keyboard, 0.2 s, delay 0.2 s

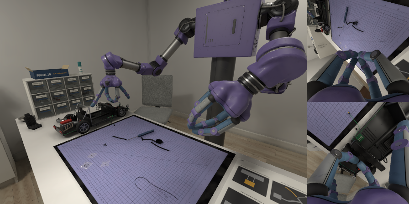R -280 283 894, -5 100 -4, -76 -1 65, 1, tips 0 -10 162, 137 0 166, -1 11 163, -137 0 165. L 130 219 414, -62 74 25, 76 47 45, 8, tips 0 14 179, 13 0 179, 0 -14 178, -13 0 179. Camera 390, -1 31 95, 100 3 0

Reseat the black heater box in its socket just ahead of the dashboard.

R> f11 e1 x1
